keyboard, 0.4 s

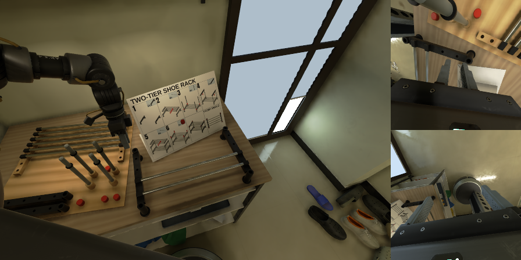R 482 311 154, 0 100 0, 34 0 -94, 110. L -269 549 403, 9 96 -27, -28 28 92, 24. Head 13 49. Camera 705, 0 76 65, 100 0 0

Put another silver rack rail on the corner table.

L> a87 f17 w32 i5 e2 j1
